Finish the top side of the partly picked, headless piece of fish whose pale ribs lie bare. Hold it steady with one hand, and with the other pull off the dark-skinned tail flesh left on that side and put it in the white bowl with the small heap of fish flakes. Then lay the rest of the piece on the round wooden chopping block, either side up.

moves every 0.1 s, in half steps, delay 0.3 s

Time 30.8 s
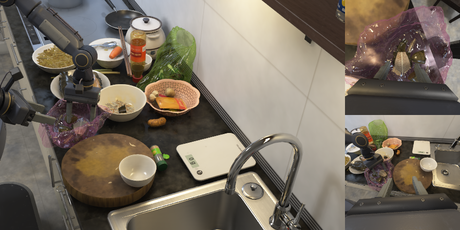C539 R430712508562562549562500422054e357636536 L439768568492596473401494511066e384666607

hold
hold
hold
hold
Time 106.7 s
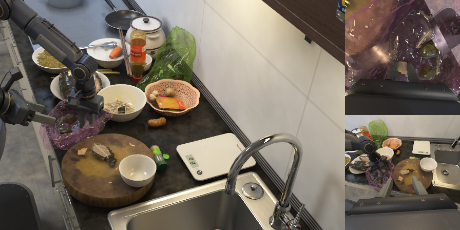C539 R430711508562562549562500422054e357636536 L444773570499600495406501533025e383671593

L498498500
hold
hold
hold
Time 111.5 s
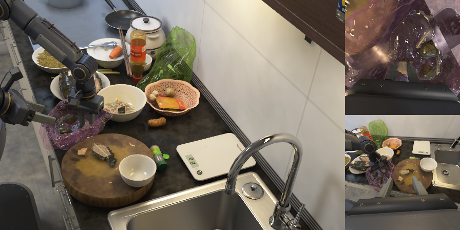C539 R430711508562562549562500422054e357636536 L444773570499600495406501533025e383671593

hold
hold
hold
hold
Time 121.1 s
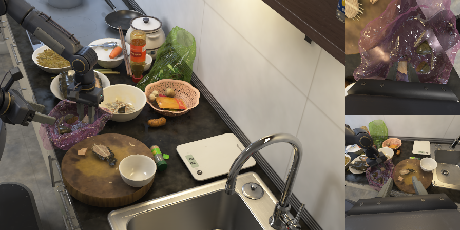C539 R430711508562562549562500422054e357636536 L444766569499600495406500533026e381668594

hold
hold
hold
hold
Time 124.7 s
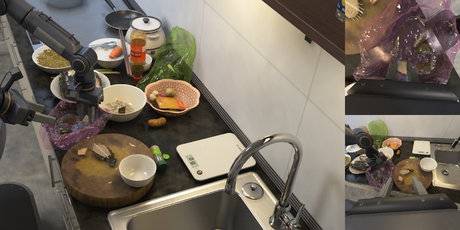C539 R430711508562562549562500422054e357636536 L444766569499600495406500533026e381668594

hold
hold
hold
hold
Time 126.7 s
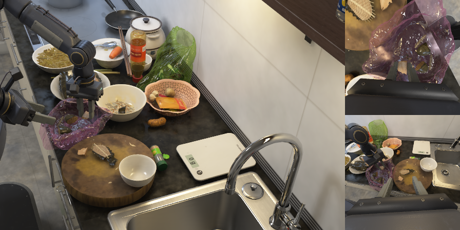C539 R430711508562562549562500422054e357636536 L445759569503599490404506526026e378664596

L536456462485468494500
L547474452486466498500
L552490445488466502500
L555498442488466504500
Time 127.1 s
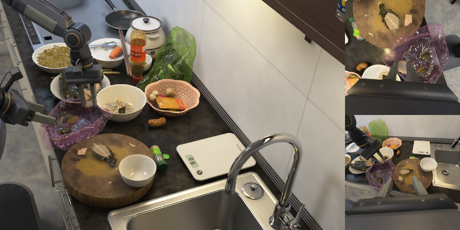C539 R430711508562562549562500422054e357636536 L450744564515597480401516502026e372657599

L557504440489466506500
L554512445491466506500
L545530452493466505500
L535548464493468507500
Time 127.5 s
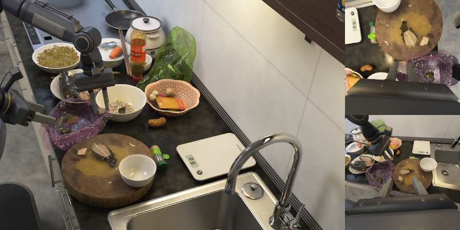C539 R430711508562562549562500422054e357636536 L461742552518595476404512476026e378666592

L522560474495472507500
L514562484497478507500
L507548493499486504500
L504536497498490502500
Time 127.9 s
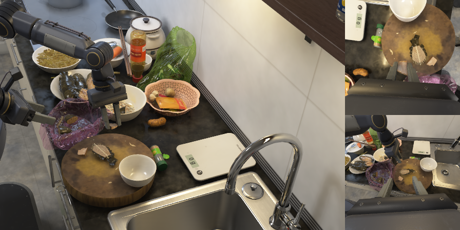C539 R430711508562562549562500422054e357636536 L471750542518595476412505453026e386682586

L500522498
L498516500500498500512
L498508500
L498502500
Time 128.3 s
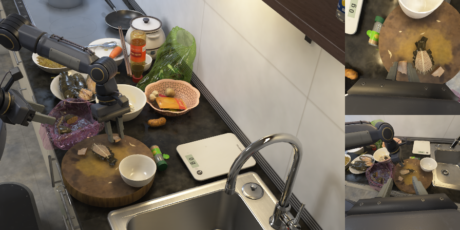C539 R430711508562562549562500422054e357636536 L472760540518596477417502444026e390692584

hold
hold
hold
hold
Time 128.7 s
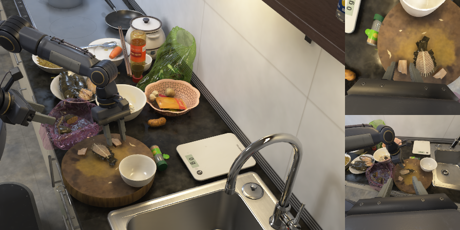C539 R430711508562562549562500422054e357636536 L473762540518596477417502444038e390693583

hold
hold
hold
hold
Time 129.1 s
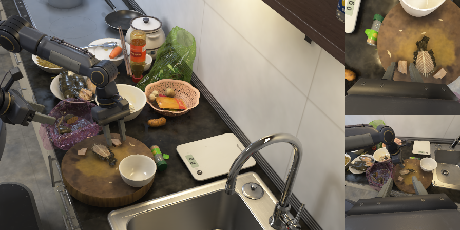C539 R430711508562562549562500422054e357636536 L472762540518596477417502444038e390693583

hold
hold
hold
hold
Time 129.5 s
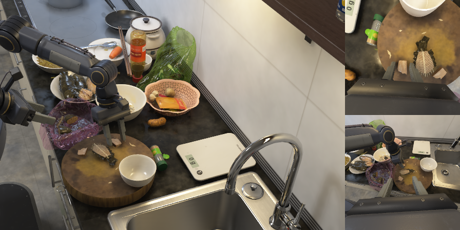C539 R430711508562562549562500422054e357636536 L472762540518596477417502444038e390693583

hold
hold
hold
hold
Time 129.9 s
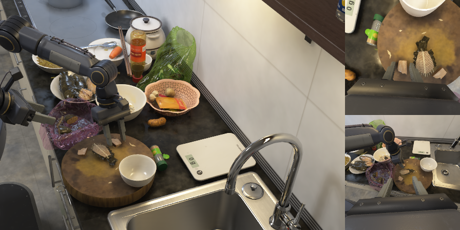C539 R430711508562562549562500422054e357636536 L472762540518596477417502444038e390693583

hold
hold
hold
hold
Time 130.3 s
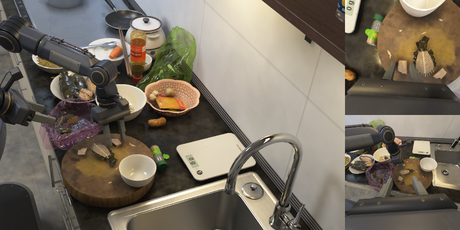C539 R430711508562562549562500422054e357636536 L472762540518596477417502444038e390693583

hold
hold
hold
hold
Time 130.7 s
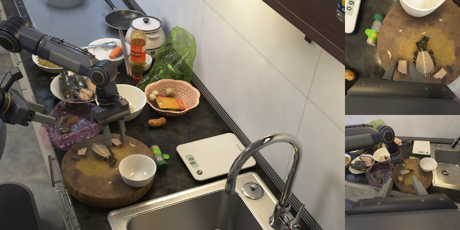C539 R430711508562562549562500422054e357636536 L472762540518596477417502444038e390693583

hold
hold
hold
hold
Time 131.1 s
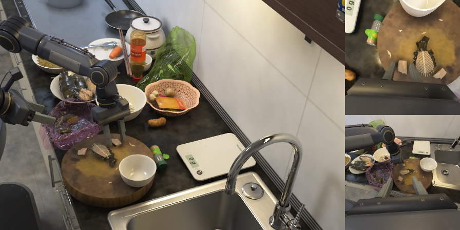C539 R430711508562562549562500422054e357636536 L472762540518596477417502444038e390693583

hold
hold
hold
hold
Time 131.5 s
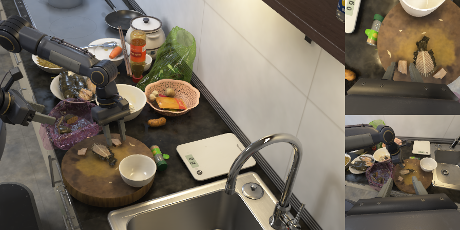C539 R430711508562562549562500422054e357636536 L472762540518596477417502444038e390693583

hold
hold
hold
hold
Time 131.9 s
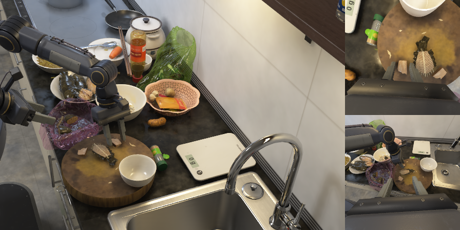C539 R430711508562562549562500422054e357636536 L472762540518596477417502444038e390693583

hold
hold
hold
hold
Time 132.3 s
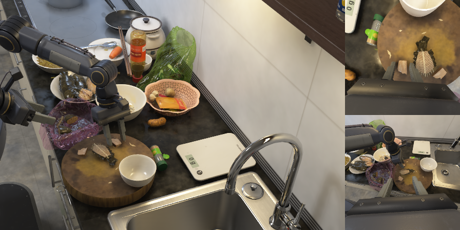C539 R430711508562562549562500422054e357636536 L472762540518596477417502444038e390693583

hold
hold
hold
hold
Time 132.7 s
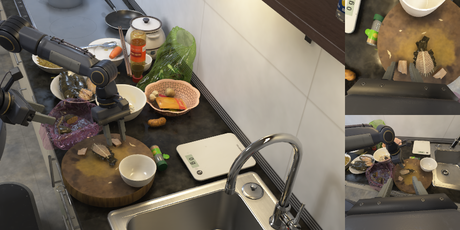C539 R430711508562562549562500422054e357636536 L472762540518596477417502444038e390693583

hold
hold
hold
hold
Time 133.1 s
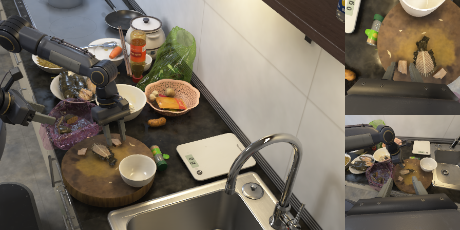C539 R430711508562562549562500422054e357636536 L472762540518596477417502444038e390693583

hold
hold
hold
hold
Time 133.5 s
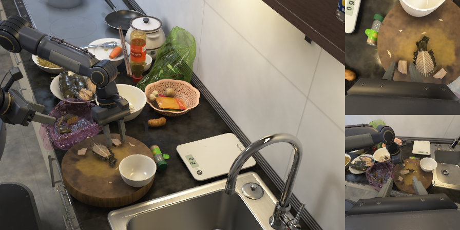C539 R430711508562562549562500422054e357636536 L472762540518596477417502444038e390693583

hold
hold
hold
hold
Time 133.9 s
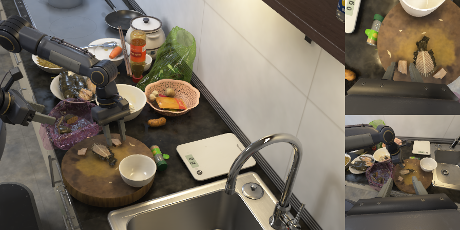C539 R430711508562562549562500422054e357636536 L472762540518596477417502444038e390693583

hold
hold
hold
hold
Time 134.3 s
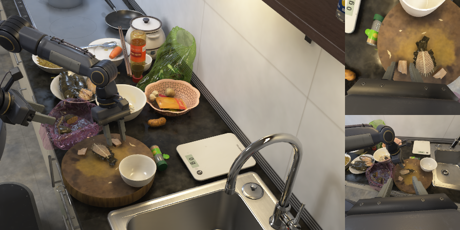C539 R430711508562562549562500422054e357636536 L472762540518596477417502444038e390693583

hold
hold
hold
hold
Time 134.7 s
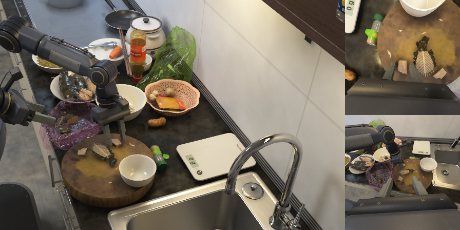C539 R430711508562562549562500422054e357636536 L472762540518596477417502444038e390693583

hold
hold
hold
hold
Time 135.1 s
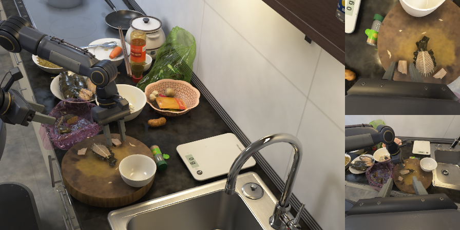C539 R430711508562562549562500422054e357636536 L472762540518596477417502444038e390693583

hold
hold
L496476503
L494454503
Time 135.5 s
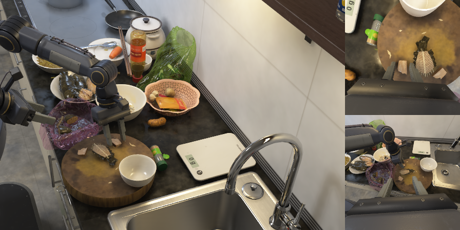C539 R430711508562562549562500422054e357636536 L472762540518596477417502444038e390693583

L491436506
L485428510500500498532
L467428524500496498500
L447428537499492496500
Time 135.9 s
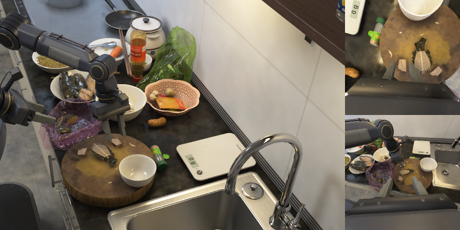C539 R430711508562562549562500422054e357636536 L472756540518596477417502444038e390691584

L433432547499490496500e421386513
L424438555497490496500e416394520
L416448558497492496500
L413456561500494498500
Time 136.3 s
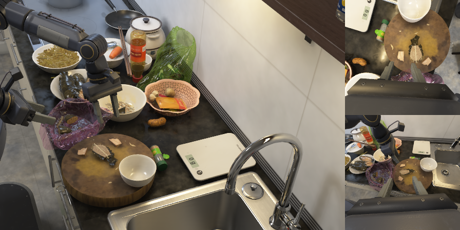C539 R430711508562562549562500422054e357636536 L464741546521595477419503441054e382675586

L409462563500494498500
L409468563500494500500
L409468563500494500500
L413468563500494500500
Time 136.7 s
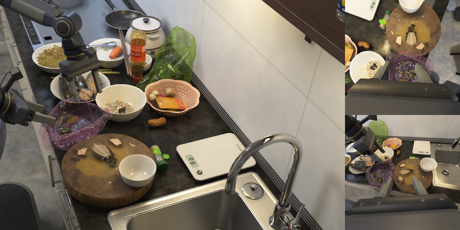C539 R430711508562562549563500422054e357635536 L447730558525594477423505436070e363653592

L418472558500494498500
L429476550
L449482537502498500500
L467488524
